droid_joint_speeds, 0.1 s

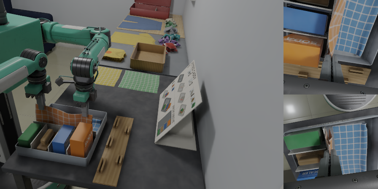R joints 99 54 -86 139 -79 94 -103, 375 -196 950, 1 0 -100, -14 99 0, 2. L joints 97 -6 -89 72 97 -93 86, 559 -173 952, 0 0 -100, -13 99 0, 2. Torso joints 533. Base. Camera 911 -823 1523, -16 83 -53, 96 26 11

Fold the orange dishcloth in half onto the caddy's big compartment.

[0.01, 0.00, 0.01, 0.01, 0.03, 0.00, 0.06, 1.00, 0.00, 0.00, 0.00, -0.02, 0.00, 0.00, -0.02, 0.97, 0.000, 0.000, 0.000, 0.00]
